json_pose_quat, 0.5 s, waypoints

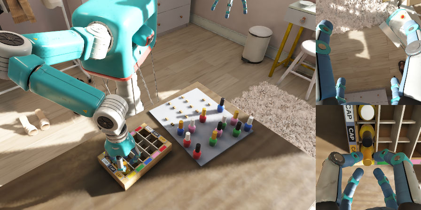R 284 -578 90, 3 1 -100, 94 33 3, 28, tips 0 -21 124, 20 0 123, 0 21 123, -21 0 123. L 476 194 302, 0 0 -100, 0 -100 0, 126, tips 0 73 123, 73 0 123, 0 -73 123, -73 0 123. Base. Camera 518 -907 692, -25 69 -68, 94 33 -1
{"right": {"position": [0.284, -0.578, 0.090], "rotation": [0.012, 0.578, 0.816, 0.013], "gripper": 0.028, "thumb": [0.000, -0.021, 0.124], "index": [0.020, 0.000, 0.123], "middle": [0.000, 0.021, 0.123], "ring": [-0.021, 0.000, 0.123]}, "left": {"position": [0.476, 0.194, 0.302], "rotation": [0.000, -1.000, 0.000, 0.001], "gripper": 0.126, "thumb": [0.000, 0.073, 0.123], "index": [0.073, 0.000, 0.123], "middle": [0.000, -0.073, 0.123], "ring": [-0.073, 0.000, 0.123]}, "base": [0.000, 0.000, 0.000]}

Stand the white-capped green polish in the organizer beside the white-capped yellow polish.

{"right": {"position": [0.361, -0.489, 0.123], "rotation": [0.010, 0.578, 0.816, 0.009], "gripper": 0.029, "thumb": [0.000, -0.022, 0.124], "middle": [0.000, 0.022, 0.123]}}
